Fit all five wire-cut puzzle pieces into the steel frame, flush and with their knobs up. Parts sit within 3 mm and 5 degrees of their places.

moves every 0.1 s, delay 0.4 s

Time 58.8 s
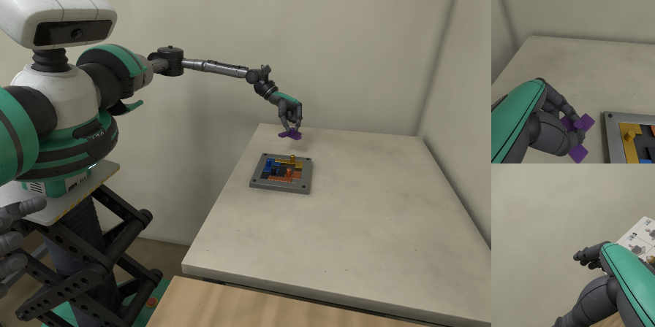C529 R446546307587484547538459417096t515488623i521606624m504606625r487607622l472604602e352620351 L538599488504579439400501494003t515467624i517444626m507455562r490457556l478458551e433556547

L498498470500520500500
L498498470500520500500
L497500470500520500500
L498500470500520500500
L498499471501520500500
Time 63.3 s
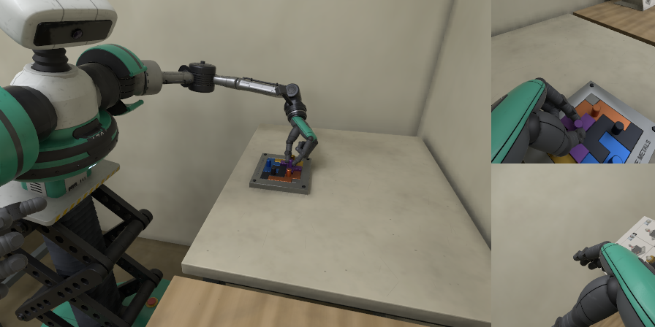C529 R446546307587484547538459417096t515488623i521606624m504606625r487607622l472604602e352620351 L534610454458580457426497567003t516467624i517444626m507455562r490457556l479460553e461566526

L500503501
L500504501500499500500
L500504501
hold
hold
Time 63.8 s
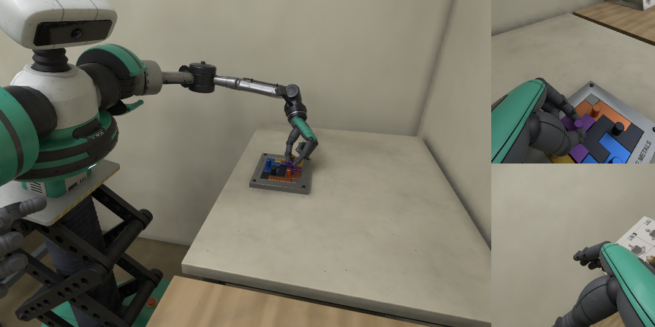C529 R446546307587484547538459417096t515488623i521606624m504606625r487607622l472604602e352620351 L534611454458580457426497567003t516467624i517444626m507455562r490457556l479460553e461566526

hold
Lt502488497i501511496l500501501
L500500500t500496499i500504499
Lt500501500i500499500l500499500
L500498500t500501500i500499500l500499500
L501490501t500502500i500498500
L502480503t500502500i500498500l501500500
L503469513t500505500i499493500m500500502r500501501l501500501
L504463525t500506500i499491500r500501502l501501503
L506464537t500503500i499493500m500502507r500502506l501501504
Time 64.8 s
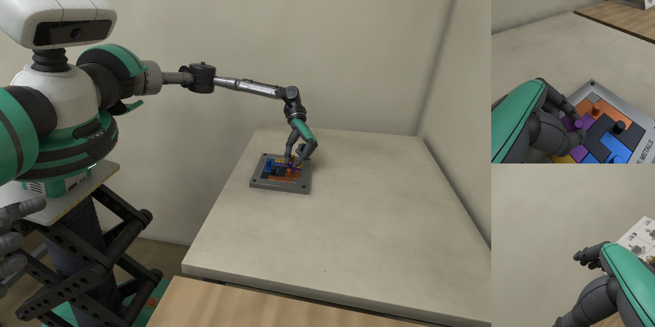C529 R446546307587484547538459417096t515488623i521606624m504606625r487607622l472604602e352620351 L534612454458580457425497567006t516469625i517442626m507455562r490457556l478460553e461566526

L506468543i499496500m500502508r500501504l501500504e497487505
L505474542t499500500m499501507e498488504
L505477537m500500502r500500502l500500502
L503484527m500499502l500500502
L502488518r500500502
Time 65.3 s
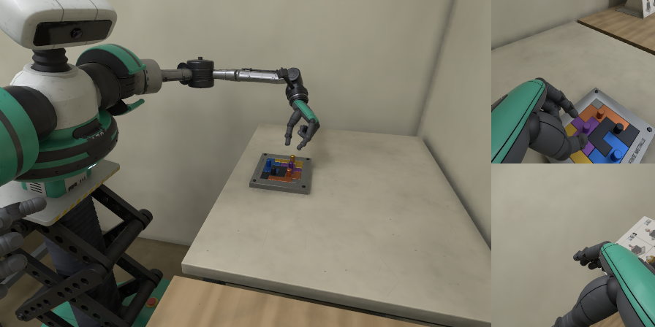C529 R446545307587484547538459417096t515488623i521606624m504606625r487607622l472604602e352620351 L536596465459580457425497566015t516475624i516433626m507457568r490459560l478461556e460561528

L501495509r500500502
Lm500500501r500500502
Lr500500502
hold
L500499500
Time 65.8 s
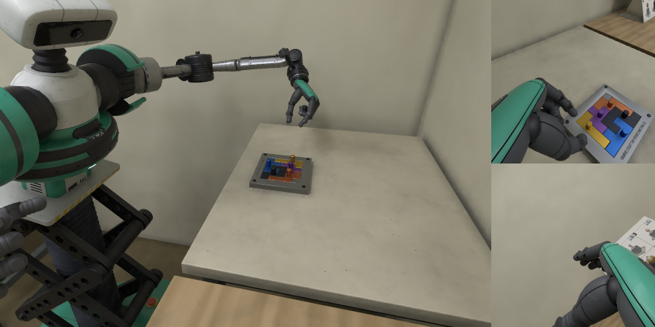C529 R446546307587484547538459417096t515488623i521606624m504606625r487607622l472604602e352620351 L538587479459580456425497566016t515475625i515431626m507457573r490459564l478461559e459558529

hold
hold
hold
hold
hold
hold
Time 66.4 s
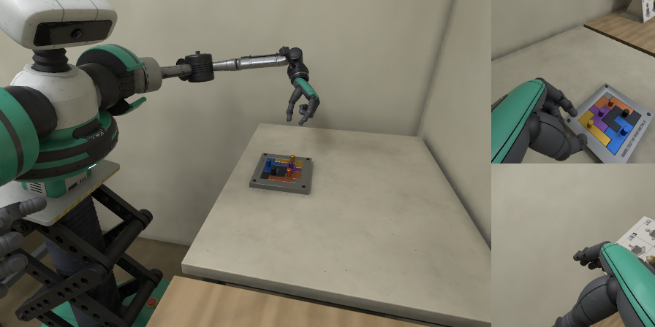C529 R446546307587484547538459417096t515488623i521606624m504606625r487607622l472604602e352620351 L538587480458580457425497566016t515475625i515431626m507457574r490459566l478461560e460558529

hold
hold
hold
hold
hold
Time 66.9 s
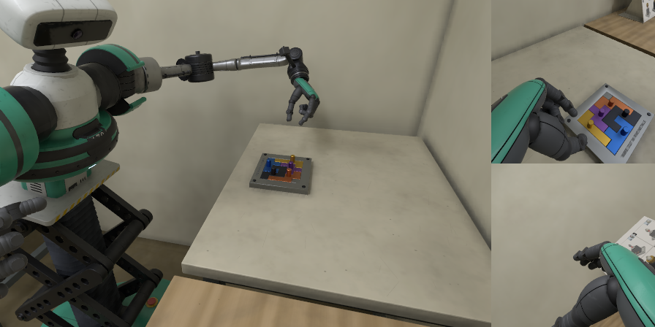C529 R446546307587484547538459417096t515488623i521606624m504606625r487607622l472604602e352620351 L539587480458580457425497566016t515475625i515431626m507457574r490459566l478461560e460558529

hold
hold
hold
hold
hold
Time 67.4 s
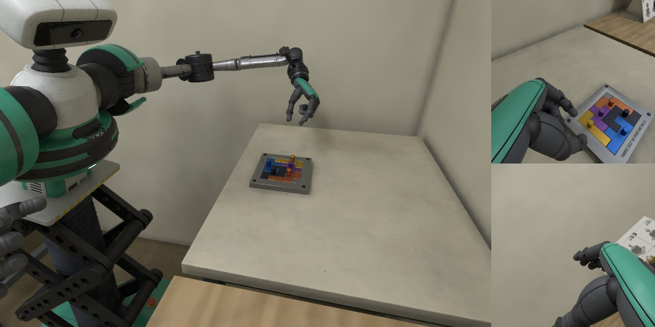C529 R446546307587484547538459417096t515488623i521606624m504606625r487607622l472604602e352620351 L539587480458580457425497566016t515475625i515431626m507457574r490459566l478461560e460558529

done
